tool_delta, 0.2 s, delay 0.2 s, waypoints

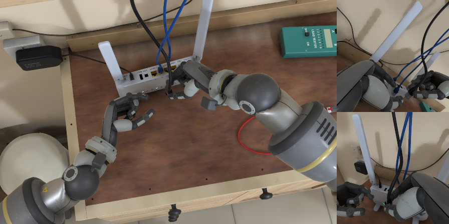R 5 780 283, -61 76 -21, -32 0 95, 1, tips 13 29 104, 13 49 105, 6 38 52, -9 35 47, -18 35 43. L -46 796 258, 92 10 38, 38 0 -92, 11, tips 13 -23 104, 12 -56 105, 5 -36 62, -8 -33 56, -18 -33 49. Camera 916, 0 96 29, 100 0 0

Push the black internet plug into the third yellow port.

R499499499510499490499t504527487i506472485m500500500r501499501l500500500 L501497520500501500500t500499500i500500500m500500500r500500499l501500499
